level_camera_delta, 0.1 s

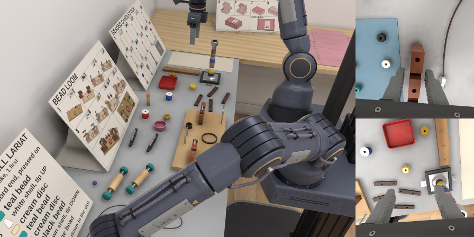R 95 581 1294, 0 100 0, 29 0 96, 60. L -103 776 340, 0 100 0, 30 0 96, 31. Base. Camera 813, 3 62 79, 100 -4 0

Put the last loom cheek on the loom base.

R500500500 L500500500500500500469 B500500500
